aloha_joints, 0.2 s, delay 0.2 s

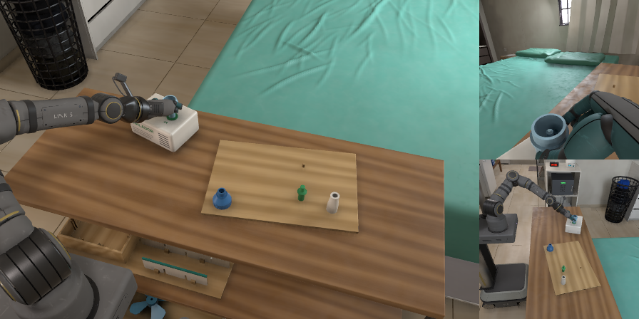R joints -64 59 -72 106 44 8 82, 620 -8 115, 74 14 -66, 19 -98 1, 19, tips 14 17 105, 12 60 105, 5 38 53. Torso joints 513. Base. Camera -204 -451 882, 65 20 -73, 28 -96 -1
[-1.121, 1.031, -1.252, 1.856, 0.766, 0.140, 1.428, 0.24, 0.014, 0.017, 0.105, 0.012, 0.060, 0.105, 0.005, 0.038, 0.053, 0.513, 0.000, 0.000, 0.000]

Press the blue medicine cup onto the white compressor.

[-1.127, 1.047, -1.266, 1.849, 0.769, 0.162, 1.441, 0.05, 0.015, 0.034, 0.101, 0.015, 0.043, 0.101, 0.005, 0.037, 0.053, 0.513, 0.000, 0.000, 0.000]
